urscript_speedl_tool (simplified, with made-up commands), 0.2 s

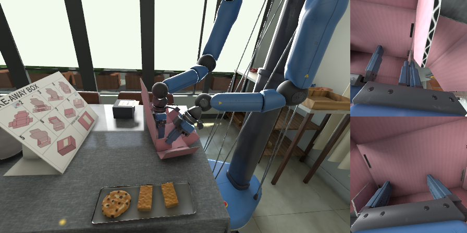R -54 474 693, -1 100 0, 31 0 -95, 94. L 1 431 564, -60 78 -17, 27 0 -96, 2. Base. Camera 489, 3 48 88, 100 -7 0

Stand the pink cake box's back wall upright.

right: speedl(in_tool([0.034, -0.005, -0.121, -0.08, -0.04, -0.22]), a=5)
right: rq_move(42)
left: speedl(in_tool([-0.017, 0.007, -0.017, -0.01, -0.02, -0.01]), a=5)
left: rq_move(255)
set_base([0.000, 0.000, 0.00])
